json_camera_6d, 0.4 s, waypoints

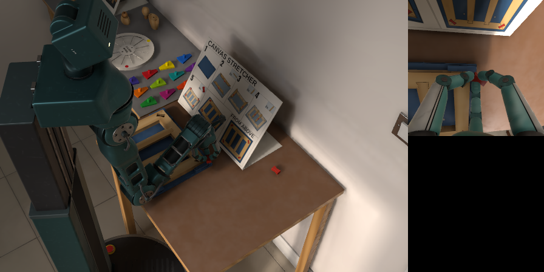R 13 69 1763, 17 64 75, 14 73 -67, 10, tips 0 -13 152, 12 7 152, -11 6 152. Base. Camera 1457, 0 -64 -76
{"arm": {"position": [0.013, 0.069, 1.763], "rotation": [0.974, -0.225, -0.035, 0.145, 0.732, -0.666], "gripper": 0.010, "thumb": [0.000, -0.013, 0.152], "index": [0.012, 0.007, 0.152], "middle": [-0.011, 0.006, 0.152]}, "base": [0.000, 0.000, 0.000]}

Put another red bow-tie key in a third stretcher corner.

{"arm": {"position": [-0.020, 0.059, 1.783], "rotation": [0.987, 0.119, -0.105, -0.159, 0.756, -0.635], "gripper": 0.000, "thumb": [0.000, -0.006, 0.148], "index": [0.000, 0.000, 0.146], "middle": [0.000, 0.000, 0.146]}, "base": [0.000, 0.000, -0.001]}
